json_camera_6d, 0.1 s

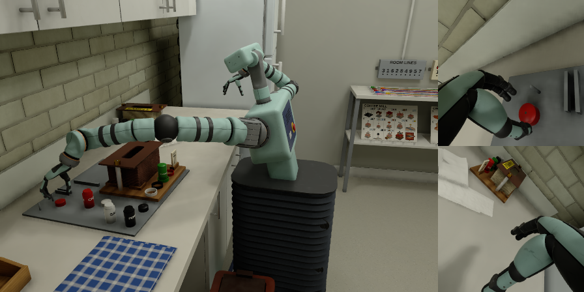R 79 -288 1877, 1 93 38, -95 -10 28, 81, tips 13 -10 103, 18 89 104, 3 90 105. L -550 160 1169, 1 92 38, 87 -20 45, 48, tips 12 -9 105, 20 -70 105, 5 -69 106. Base. Camera 640, -1 -93 -38
{"right": {"position": [0.079, -0.288, 1.877], "rotation": [-0.297, 0.365, -0.882, -0.955, -0.102, 0.279], "gripper": 0.081, "thumb": [0.013, -0.010, 0.103], "index": [0.018, 0.089, 0.104], "middle": [0.003, 0.090, 0.105]}, "left": {"position": [-0.550, 0.160, 1.169], "rotation": [-0.489, -0.328, 0.808, 0.872, -0.196, 0.449], "gripper": 0.048, "thumb": [0.012, -0.009, 0.105], "index": [0.020, -0.070, 0.105], "middle": [0.005, -0.069, 0.106]}, "base": [0.000, 0.000, 0.000]}

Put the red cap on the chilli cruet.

{"right": {"position": [0.079, -0.288, 1.876], "rotation": [-0.297, 0.365, -0.882, -0.955, -0.101, 0.280], "gripper": 0.081, "thumb": [0.013, -0.010, 0.103], "index": [0.018, 0.089, 0.104], "middle": [0.003, 0.090, 0.105]}, "left": {"position": [-0.549, 0.177, 1.175], "rotation": [-0.489, -0.327, 0.808, 0.872, -0.196, 0.448], "gripper": 0.048, "thumb": [0.013, -0.009, 0.105], "index": [0.020, -0.070, 0.105], "middle": [0.005, -0.069, 0.106]}, "base": [0.000, 0.000, 0.000]}
